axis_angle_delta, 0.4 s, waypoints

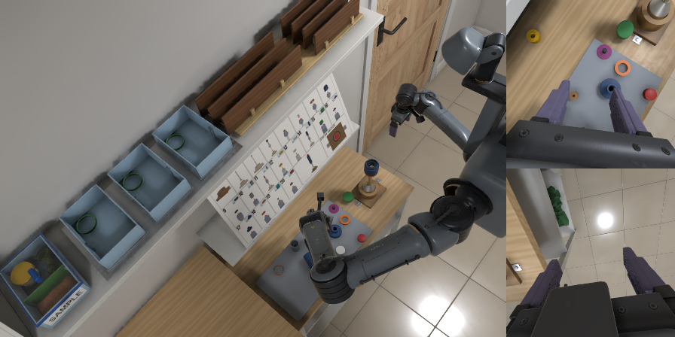R 451 -268 123, 0 0 -100, 0 -100 0, 94. L 433 299 167, 26 -40 -88, -92 -38 -10, 60. Base. Camera -17 803 1694, 45 -28 -85, -72 -67 -16

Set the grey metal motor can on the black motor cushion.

right position: 0.0 0.0 0.0
left position: 1.4 14.9 -5.5; rotation: -0.61 -0.18 0.77 28.0
